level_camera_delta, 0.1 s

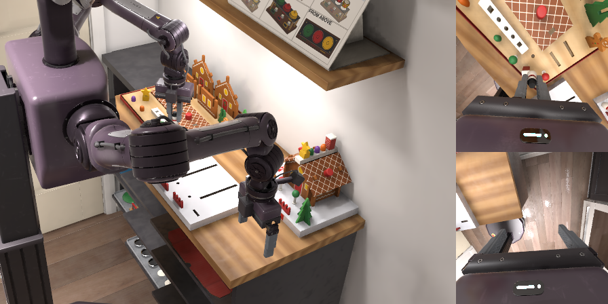R 121 977 1015, 0 100 0, 45 0 -89, 110. L -105 1061 1613, 1 100 1, 97 -1 -23, 18. Base. Camera 1169, 3 59 80, 100 -6 0

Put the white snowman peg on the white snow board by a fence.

R500500500500500500500 L488496457500500501483 B500500500
